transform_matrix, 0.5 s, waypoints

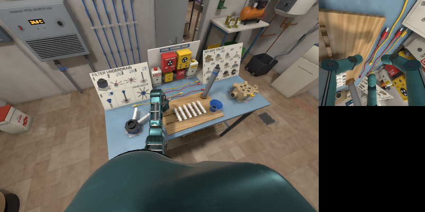R 539 -296 945, 50 -49 -71, 71 -23 67, 44, tips 0 -30 153, 26 15 153, -26 15 152. Base. Head -26 55. Camera 95 -32 1639, 52 -25 -82, -44 -90 0
matrix: 0.490 0.711 0.505 0.539 0.840 -0.229 -0.492 -0.296 -0.234 0.665 -0.709 0.945; gripper: 0.044; thumb: 0.000 -0.030 0.153; index: 0.026 0.015 0.153; middle: -0.026 0.015 0.152
base: 0.000 0.000 0.000
head: -0.451 0.960

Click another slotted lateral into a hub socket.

matrix: 0.014 0.908 0.418 0.492 0.833 0.220 -0.508 -0.317 -0.553 0.355 -0.754 0.949; index: 0.026 0.016 0.153; middle: -0.027 0.016 0.153
